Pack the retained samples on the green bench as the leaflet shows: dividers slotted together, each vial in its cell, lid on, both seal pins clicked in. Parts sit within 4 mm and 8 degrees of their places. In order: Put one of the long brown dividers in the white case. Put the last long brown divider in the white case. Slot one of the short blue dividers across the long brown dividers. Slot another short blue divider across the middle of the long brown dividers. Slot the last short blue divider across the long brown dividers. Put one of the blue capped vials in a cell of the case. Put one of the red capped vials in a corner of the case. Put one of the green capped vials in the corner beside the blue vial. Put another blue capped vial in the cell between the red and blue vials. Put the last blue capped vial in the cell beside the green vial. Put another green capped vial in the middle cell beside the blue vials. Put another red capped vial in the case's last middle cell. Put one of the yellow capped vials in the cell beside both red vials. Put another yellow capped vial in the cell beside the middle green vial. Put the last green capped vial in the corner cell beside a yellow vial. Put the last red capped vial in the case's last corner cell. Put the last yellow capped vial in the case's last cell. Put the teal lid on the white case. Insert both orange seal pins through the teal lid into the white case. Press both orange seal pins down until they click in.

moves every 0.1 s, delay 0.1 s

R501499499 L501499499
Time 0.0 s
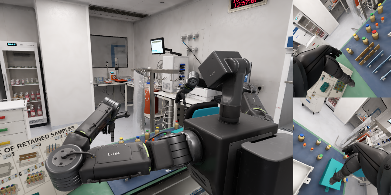C513 R555570520500600500459500591081t513490603i518589604m503590605r489590602l476588586e637544481 L453592442500600500541500409081t513510603i518411604m503410605r489410602l476412586e444572351

hold
Li501500500r500509501l500502501
Lm501500500r500536496l502520506
Li502500500m502500500r502554473l505545497
Lr502546457l506552474
Lr502523461l504535460
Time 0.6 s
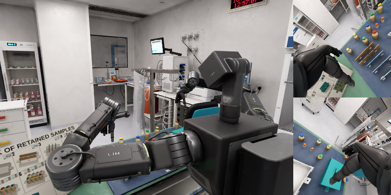C513 R555570520500600500459500591081t513490603i518589604m503590605r489590602l476588586e637544481 L453592442500600500541500409081t513510603i519411604m504410605r489444598l478432591e444572351

Lr501504479
Ll500501486
Lr500500496l501500496
Lr500499496l500500498
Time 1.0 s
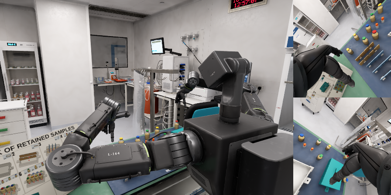C513 R555570520500600500459500591081t513490603i518589604m503590605r489590602l476588586e637544481 L453592442500600500541500409081t513511603i520411604m505410605r492467559l482468552e444572351

Ri501500500r500491501l500498501 Lr500499497
Rm501500500r500464495l502480506 Lr500500499
Ri502500500m502500500r502446473l505455497
Rr502455456l506448474
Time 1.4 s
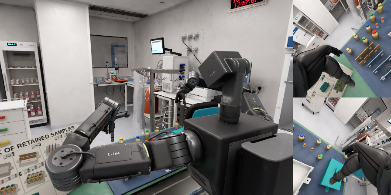C513 R555570520500600500459500591081t513490603i518589604m503590605r489578603l477583588e637544481 L453592442500600500541500409081t513511603i520411604m505410605r492466556l482468550e444572351

Rl504465460
hold
Rl500499486
Rr500500498l501500498
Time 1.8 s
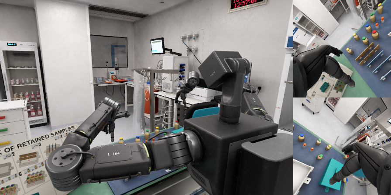C513 R555570520500600500459500591081t513489603i520589604m505590605r491533560l482532555e637544481 L453592442500600500541500409081t513511603i520411604m505410605r492467556l482468550e444572351

R502498499r500500498l501500498 L501497499
R502493499e499493500 L501492499e500494502
R502484499r500500498e499485500 L501484499e500486502
R501475499l500500499e499477500 L502475499e499479502
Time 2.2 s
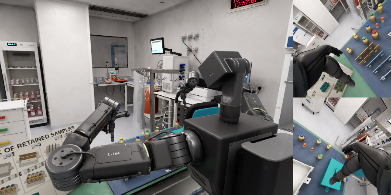C513 R555570520500600500459500591081t513489603i520589604m505590605r491533558l483532551e637543481 L453591442500600500541500409081t513511603i520411604m505410605r492467556l482468550e444572351

R501467499e498472500 L502468499e499473503
R501467499r500500499e498471500 L502467499e499472503
R501468499e498472500 L501468500e499472503
R501472499e499474501 L501472500e499474502
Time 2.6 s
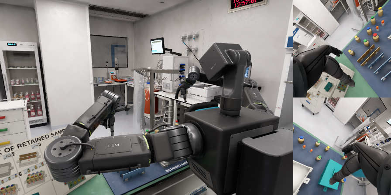C513 R555561520500600500459500591081t513489603i520589604m505590605r491533557l482532550e637535481 L453583442500600500541500409081t513511603i520411604m505410605r492467556l482468550e444564351

R501473500r500501499e499473501 L501472500e500474502
R501471500e499471501 L501471499e500472501
R502470499e500470500 L501469499e500471501
R502470499e500471500 L501470498e500472501
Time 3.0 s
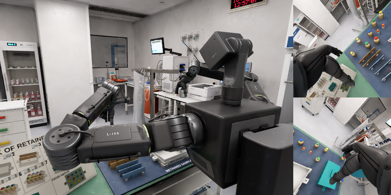C513 R555553520500600500459500591081t513489603i520589604m505590605r492534556l482532550e637527481 L453574442500600500541500409081t513511603i520411604m505410605r492467556l482468550e444556351

R502472499e500472500 L502471499e500473501
R501472499e499472500 L502472499e500473502
R501473499e499473501 L501473499e500474502
R501477499e500474501 L501477499e500473499
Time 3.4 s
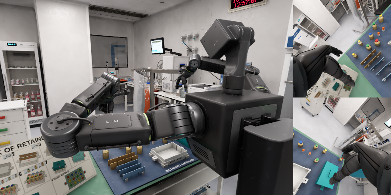C513 R555544520500600500459500591081t513489603i520589604m505590605r492534555l482532550e637518481 L453565442500600500541500409081t513511603i520411604m505410605r492467556l482468550e444547351

R501484499e500482501 L501484499e501480499
hold
hold
hold
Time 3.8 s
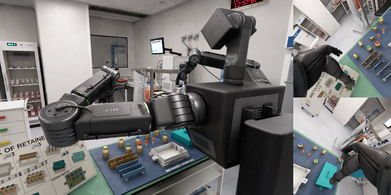C513 R555538520500600500459500591081t513489603i520589604m505590605r492534555l482532550e637511481 L453560442500600500541500409081t513511603i520411604m505410605r492467556l482468550e444540351

hold
hold
hold
B501498501
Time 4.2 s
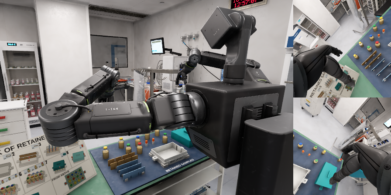C513 R555538520500600500459500591081t513489603i520589604m505590605r492534555l482532550e637511481 L453560442500600500541500409081t513511603i520411604m505410605r492467556l482468550e444539351

R502499499 B505491505
B511479511
B518466518
B525455523
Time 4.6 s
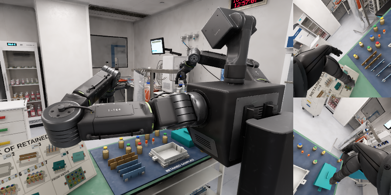C513 R554537523501600501457500590081t513489603i520589604m505590605r492534555l482532550e638511485 L454560443501600501543500410081t513511603i520411604m505410605r492467556l482468550e447540353

B529448526
B530446527
B528448527
B525454524
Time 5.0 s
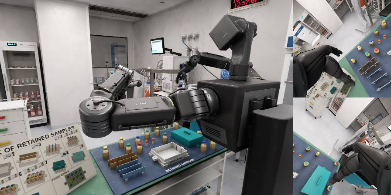C513 R560539544500600500451500587081t513489603i520589604m505590605r492534555l482532550e644511508 L466559456500600500549500413081t513511603i520411604m505410605r492467556l482468550e463540363

B520464519
L498500494 B513476512
hold
hold
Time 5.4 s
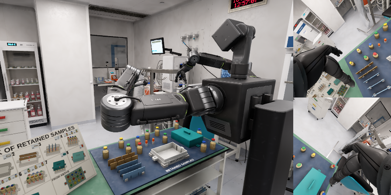C513 R560538555500600500446500584081t513489603i520589604m505590605r492534555l482532550e646511526 L471559463500600500554500416081t513511603i520411604m505410605r492467556l482468550e475539369

hold
hold
hold
hold
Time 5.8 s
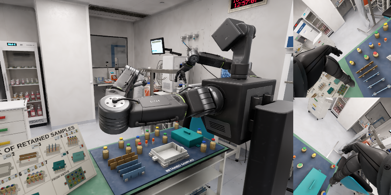C513 R559537552500600500446500584081t513489603i520589604m505590605r492534555l482532550e647511527 L470560461500600501554500416081t513511603i520411604m505410605r492467556l482468550e475539370

hold
hold
hold
hold
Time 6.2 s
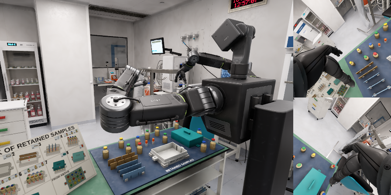C513 R560538554500600500446500584081t513489603i520589604m505590605r492534555l482532550e647511527 L470560462500600500554500416081t513511603i520411604m505410605r492467556l482468550e475539370

hold
hold
hold
hold
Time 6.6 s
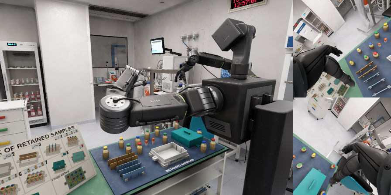C513 R560538553500600500446500584081t513489603i520589604m505590605r492534555l482532550e647511527 L470560462500600500554500416081t513511603i520411604m505410605r492467556l482468550e475539370

L501500500
L497507504
L488527515501499499500
L478557529502499499500
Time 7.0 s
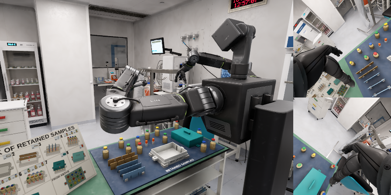C513 R560538553500600500446500584081t513489603i520589604m505590605r492534555l482532550e647511527 L470560463500600500554500416081t513511603i520411604m505410605r492467556l482468550e475540370

L472590538e495543527
L474614537501499501500e499554528
L482619527499500502500e504556523
L492599514e507545515
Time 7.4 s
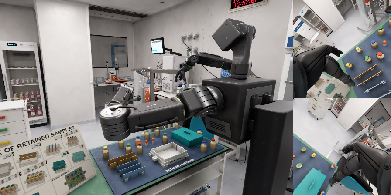C513 R560538554500600500446500584081t513489603i520589604m505590605r492534555l482532550e647511527 L462586474502600501554500416081t513511603i520411604m505410605r492467556l482468550e473550377

L499564504499501502500
L502532500
hold
hold
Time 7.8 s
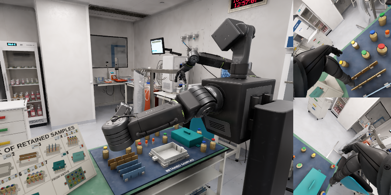C513 R560538553500600500446500584081t513489603i520589604m505590605r492534555l482532550e647511527 L460607476500600500554500416081t513511603i520411604m505410605r492467556l482468550e475560380

hold
hold
hold
hold
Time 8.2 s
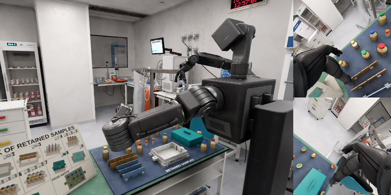C513 R560538554500600500446500584081t513489603i520589604m505590605r492534555l482532550e647511527 L460608477500600500554500416081t513511603i520411604m505410605r492467556l482468550e475561381

L502499498
L503498498
hold
hold
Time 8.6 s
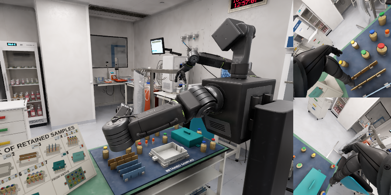C513 R560538553500600500446500584081t513489603i520589604m505590605r492534555l482532550e647511527 L461607476500600500554500416081t513511603i520411604m505410605r492467556l482468550e475561381

hold
R510499501500498500500t500504501i500493501m500496500e508499498 L501513499t500496501i500507501m500504500
R520499503500496500500t500509501i500488501m500491500e520496495 L501528499t500491501i500512501m500509500
R539499508500493500500t500511501i500486501m500488500e539500492 L501548499t500489501i500514501m500512500
R556500511500490500500t500513500i500488500m500488500e553508490 L502560500t500487500i500512500m500512500
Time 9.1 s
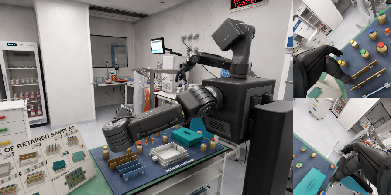C513 R561538554500600500445500583078t513493604i520582605m505586605r492534555l482532550e649511526 L461610476500600500554500416078t513507604i520418605m505414605r492467556l482468550e476562380

R568503514500487500500t500512500i500489500m500488500e562520488 L502562499t500488500i500511500m500512500
R573509515500486500500t500512500i500489500m500488500e563527485 L503554499t500488500i500511500m500512500
R568525514500485500500t500514500i500489500m500488500e559533483 L502537499500500501500t500486500i500512500m500512500
R558542512499485500500i500495500m500489500 Lt500488500i500512500m500512500
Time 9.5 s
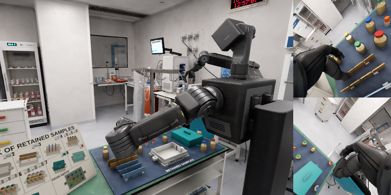C513 R579539557500600501435500576049t513508604i520568606m505571605r492534555l482532550e666515522 L461628476501600500554500416049t513492604i520432606m505429605r492467556l482468550e478569382

R545557509499485500500t500504500i500496500m500495500 Lt500490500i500512500m500512500
R534567507500485500500t500503500m500496500 Lt500490500i500506500m500511500
R526572505500485500500t500508499i500493499m500496499r500500499l500500499 Lt500497500i500504500m500505500
R520575503500485500500t500501500i500499500m500499500r500499500l500501500 Lt500496500m500504500
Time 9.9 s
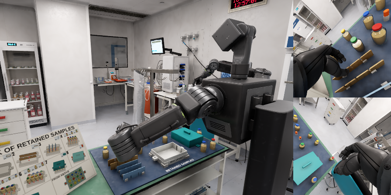C513 R595554560500600500424500565032t513517605i520561606m505561605r492534555l482532550e681526516 L461633476500600500554500416022t513479605i520446606m505444605r492467556l482468550e479572383

R516577502500485500500r500500501 Lt500497499i500503499m500502499
R513577501500485500500t500497500r500500501 Lt501484495i499509497m500508497r500500498l501499498
R510578500500485500500e501514498 Lt500498499i500501499m500501499r500499500l501500500
R508578500500485500500e496511503 Lt501489497i499505499m500505498r500499498l500500499
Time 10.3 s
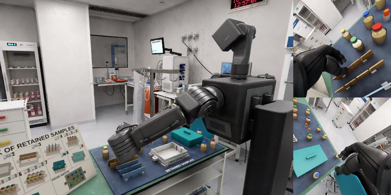C513 R601577561500600500414500552029t513519604i520560606m505560605r492534556l482533550e686534513 L461633476500600500554500416011t513473604i520450605m505448604r492467556l482467550e479572383

R507578500501485500500 Lt499506503i501495502m500496502r500500501l500500501
R506578500501485500500
R504577499501485500500 Lt499507502
R503574499500486500500
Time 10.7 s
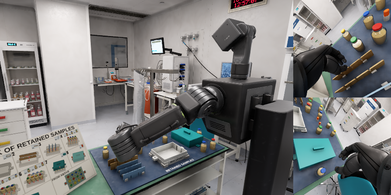C513 R603601561500600500407500537029t513518604i520560606m505560605r492534556l482533550e684538514 L461633476500600500554500416009t513471604i520449605m505449605r492466555l482467550e479571383

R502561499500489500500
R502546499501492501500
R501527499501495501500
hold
